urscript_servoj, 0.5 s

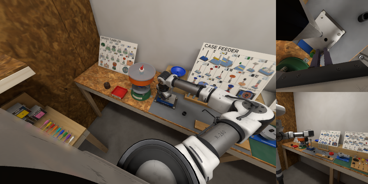R joints 47 93 -105 109 76 -77 105, 737 20 59, 15 -13 -98, -64 -77 0, 13. Torso joints 667. Base. Camera 241 29 672, 60 24 -77, 37 -93 0
servoj([0.8260, 1.6192, -1.8331, 1.9087, 1.3306, -1.3519, 1.8247])
rq_move(225)
set_torso([0.667])
set_base([0.000, 0.000, 0.0000])

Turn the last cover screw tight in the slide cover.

servoj([0.9132, 1.6393, -1.8486, 1.9500, 1.3688, -1.1587, 0.8753])
